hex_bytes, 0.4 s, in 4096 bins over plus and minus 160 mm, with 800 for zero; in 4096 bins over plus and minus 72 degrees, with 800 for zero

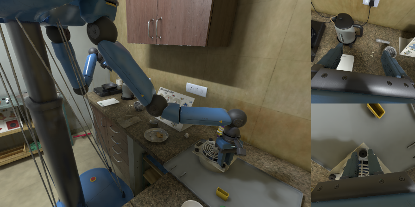R 321 487 501, 0 100 0, -99 0 -17, 25. L -370 239 1317, 53 71 47, 67 0 -75, 94. Base. Camera 1326, 1 39 92, 100 -3 0

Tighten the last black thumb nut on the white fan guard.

7FE8028BF8008007C5BAC800800800800800800000800800800
